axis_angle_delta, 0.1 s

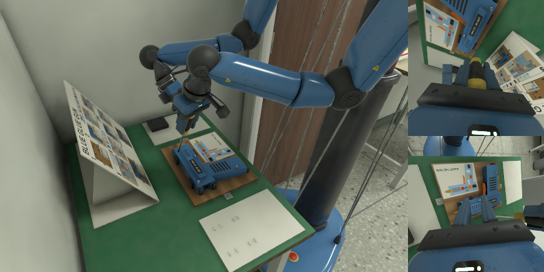R 444 -155 937, -36 47 -81, -7 85 52, 26. L 490 -41 990, 14 -30 -94, 92 39 1, 30. Base. Camera 660 542 1432, -28 -73 -62, -93 37 -1

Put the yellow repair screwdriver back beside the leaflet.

right position: 1.6 1.9 0.5; rotation: -0.13 0.69 -0.72 16.1
left position: -0.2 1.2 -0.1; rotation: 0.06 -0.38 -0.92 26.0; gripper: 0.1
base: 0.0 0.0 0.0
